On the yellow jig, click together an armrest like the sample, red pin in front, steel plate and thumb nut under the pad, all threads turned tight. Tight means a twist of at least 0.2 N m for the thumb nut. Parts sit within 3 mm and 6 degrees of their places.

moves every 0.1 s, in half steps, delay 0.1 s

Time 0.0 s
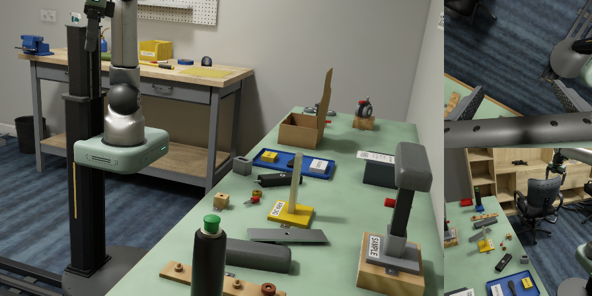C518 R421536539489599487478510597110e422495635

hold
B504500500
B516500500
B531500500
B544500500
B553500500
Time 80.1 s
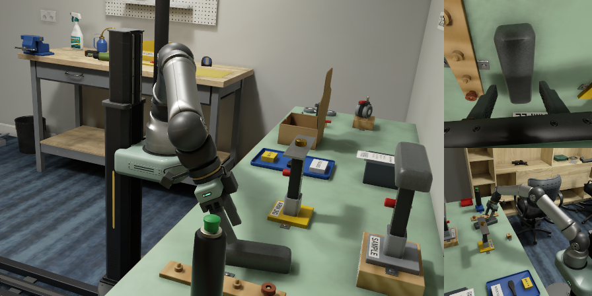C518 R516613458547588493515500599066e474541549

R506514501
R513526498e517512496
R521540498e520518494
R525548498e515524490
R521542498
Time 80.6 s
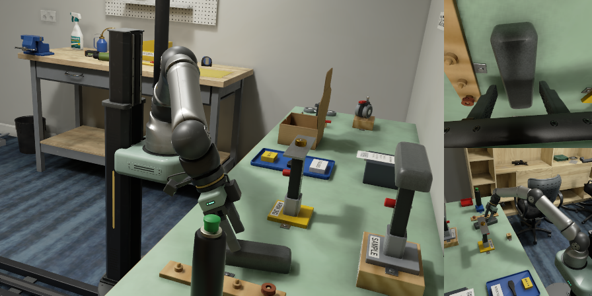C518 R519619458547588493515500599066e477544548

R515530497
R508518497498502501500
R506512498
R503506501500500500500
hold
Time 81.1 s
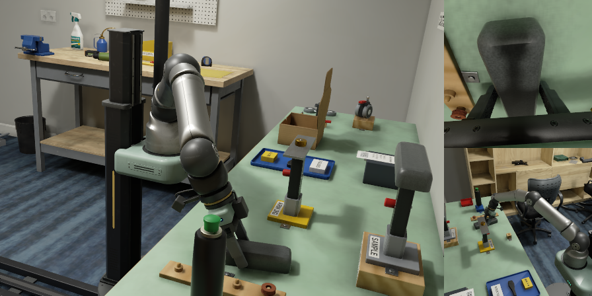C518 R523627457546588492516500599066e479548546

hold
hold
R500500500500500500477
hold
hold
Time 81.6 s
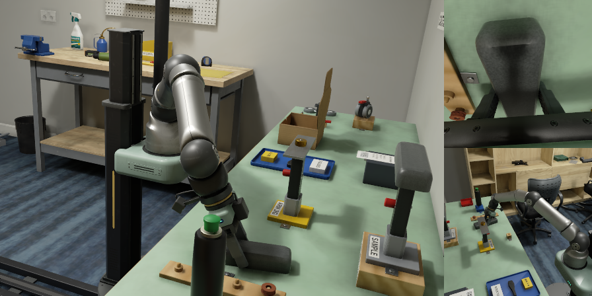C518 R523627457546588493515500599057e479548546

hold
R500484500
R500456500501504502500
R503426505503520505500
R507406514508544512500
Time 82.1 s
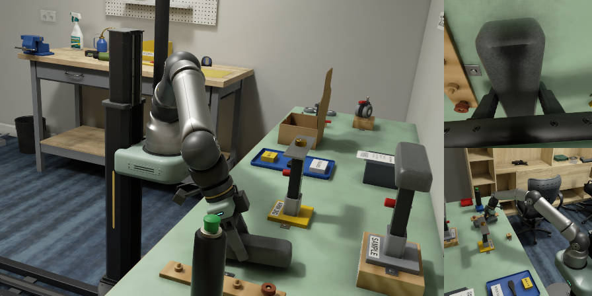C518 R523621457545589492519499598057e479546547

R509396520510564515500
R511392524510576515500
R513398530507582514500
R518406536503580512500
R523414545500574507500
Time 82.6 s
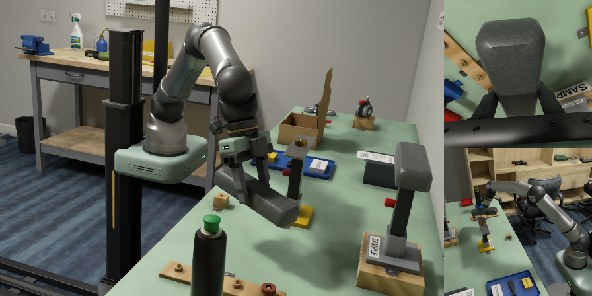C518 R526593464522594476576499565057e491528564

R528426551496570505500
R536436560492564503500
R542448568492558503500
R547458577491552501500
R553470585490548500500
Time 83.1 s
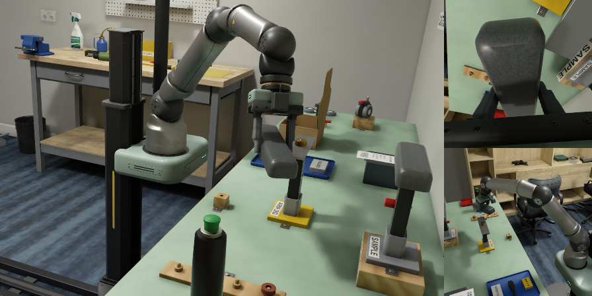C518 R535575480500593464600503508057e504517585

R556476593490544500500
R558480591490540500500
R553488585490534500500e534496571
R546500575492526498500
R537510557494516499500
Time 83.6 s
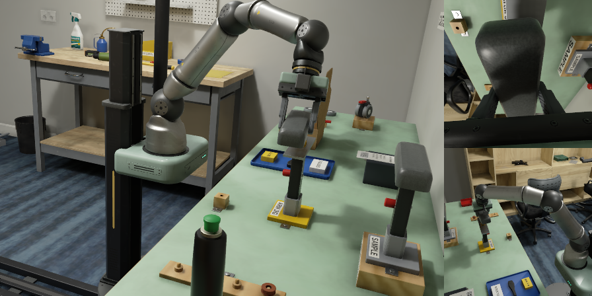C518 R551569505486589457596501471057e513513607

R522514536
R512512518500502500500
R505506507
hold
hold
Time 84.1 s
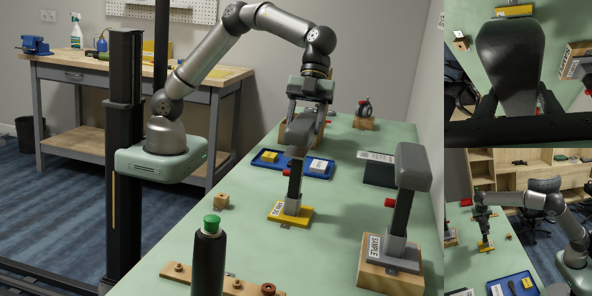C518 R555572512484588456594500466057e516513613

R500506500
R502512499499500498500
R502520499
R501524502
R501522502
R500518500
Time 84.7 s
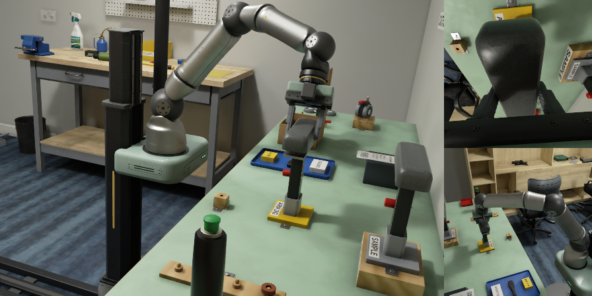C518 R555576512484588456594499466057e516514614

R500518500
R500518500
R500518500
R500522500
R500528500
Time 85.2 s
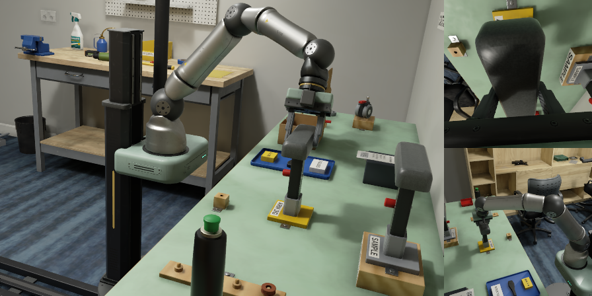C518 R555580512484588456594500466057e518514613

R500530500
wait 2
R500526500
R500522500
R500512500
R500504500
R500498500
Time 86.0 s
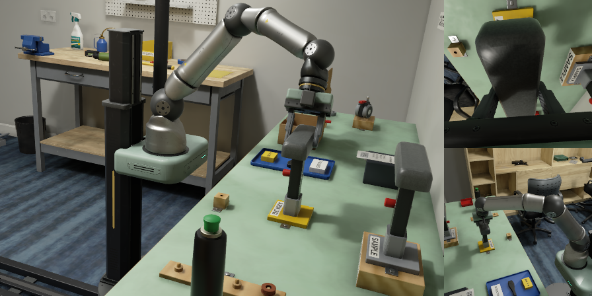C518 R555580512484588456594500466057e518514614

R500494500
hold
hold
R500498500500500500500
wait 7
R500500500500500500515
hold
hold
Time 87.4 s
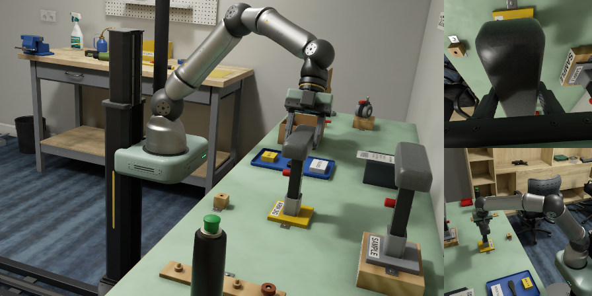C518 R555580512484588456594500466057e517514614

hold
R501496502
R503480508501500497500
R502460518
R498442528
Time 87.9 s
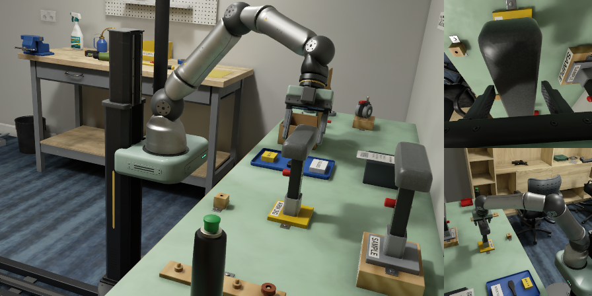C518 R556577513485588456594499466072e517513614

R492434537
R476436546
R463442549
R461450546
R467462537
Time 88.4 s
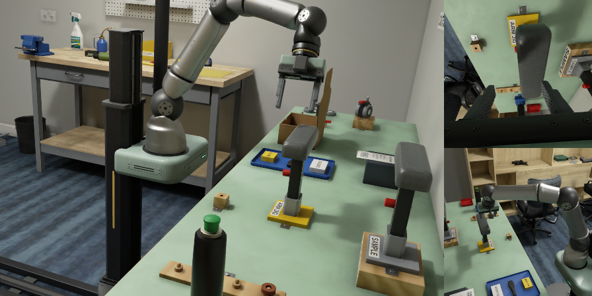C518 R550560525485588456594498466072e505505622

R476474526
R486484515
hold
hold
hold
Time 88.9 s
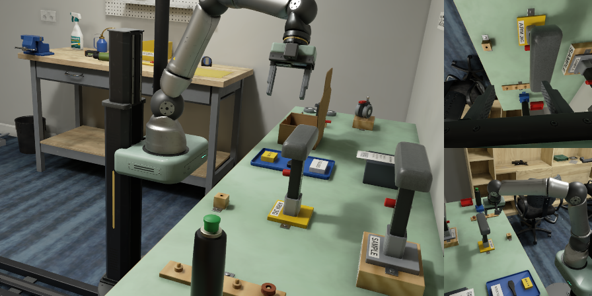C518 R545555529485588456594499466072e496501625

hold
hold
hold
hold
hold
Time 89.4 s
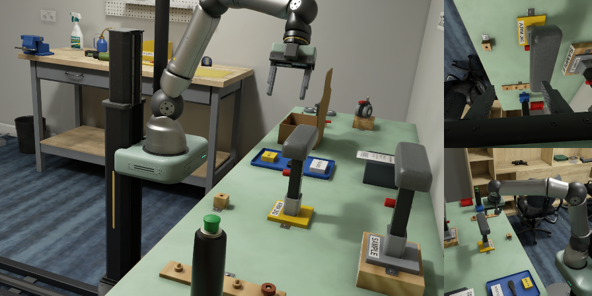C518 R545555529485588456594499466072e496501625

hold
hold
hold
hold
hold
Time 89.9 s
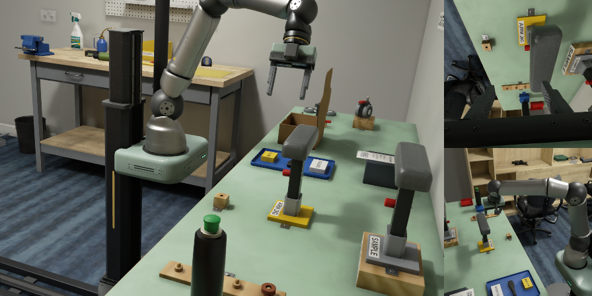C518 R545555529485588456594499466072e496501625

done
